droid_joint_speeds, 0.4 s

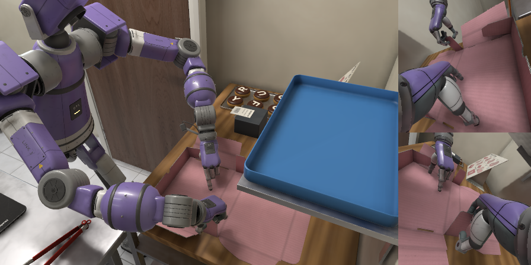R joints 71 20 -42 55 79 -66 -61, 599 -81 57, 4 10 -99, 30 95 11, 19, tips 16 19 106, 18 61 108, 6 44 73, -10 41 66. L joints 84 48 -95 96 67 -30 1, 486 115 13, 1 -1 -100, -60 80 -1, 68, tips 16 11 122, 15 -101 125, 6 -44 75, -10 -40 66. Torso joints 469. Base. Camera 847 -561 818, -39 68 -62, 88 47 -4

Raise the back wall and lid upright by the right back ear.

[0.01, 0.00, 0.00, -0.02, 0.02, -0.03, -0.04, 1.00, 0.005, 0.062, -0.018, 0.008, -0.042, -0.033, 0.000, -0.001, -0.010, 0.000, 0.000, -0.008, 0.00, 0.00, 0.00, 0.00, 0.00, 0.00, 0.00, 0.45, 0.000, 0.000, 0.000, 0.000, 0.000, 0.000, 0.000, 0.000, 0.000, 0.000, 0.000, 0.000, 0.000, 0.000, 0.000, 0.000]
